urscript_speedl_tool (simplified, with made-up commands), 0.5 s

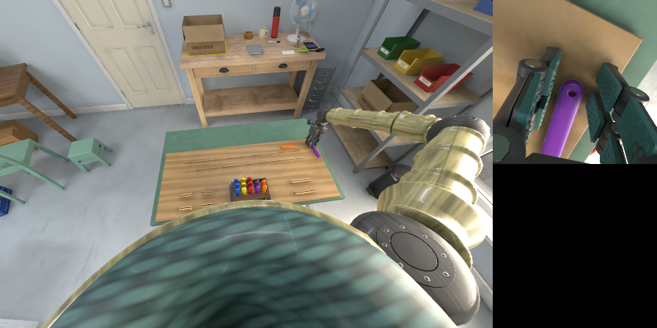R 426 823 710, 1 100 0, 96 -1 27, 36. Base. Head -15 57. Camera 854, 0 83 55, 100 0 0

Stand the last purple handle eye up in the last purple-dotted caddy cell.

speedl(in_tool([-0.001, 0.000, 0.001, 0.00, 0.00, 0.00]), a=5)
rq_move(254)
set_base([0.000, 0.000, 0.000])
set_head([0.00, 0.00])
